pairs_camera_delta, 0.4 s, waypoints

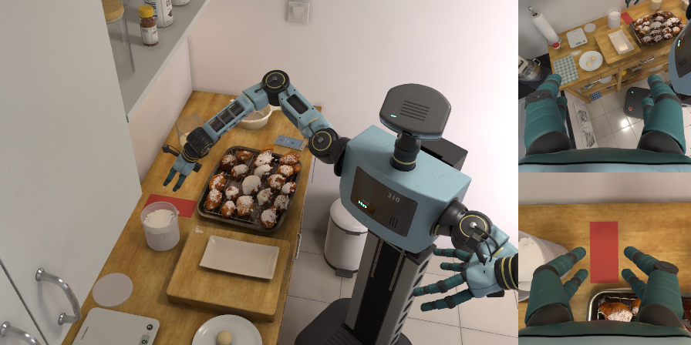R -297 23 1703, -49 57 66, 21 -66 72, 51, tips 19 -33 131, 19 34 132, -19 34 131, -19 -34 131. L 358 217 1001, -69 21 69, 54 -48 69, 112, tips 19 66 131, 19 -66 131, -19 -66 131, -19 66 131. Base. Camera 2219, 1 -73 -68

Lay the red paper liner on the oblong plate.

R: position x=-13 y=+18 z=+20 rotation rx=-2.4 ry=+8.1 rz=-8.7 grip=-15 thumb thumb_x=+0 thumb_y=+7 thumb_z=+0 index index_x=+0 index_y=-7 index_z=+0 middle middle_x=+0 middle_y=-7 middle_z=+0 ring ring_x=+0 ring_y=+7 ring_z=+0 | L: position x=+0 y=+0 z=+0 | base forward=+0 left=+0 turn_left=+0.0
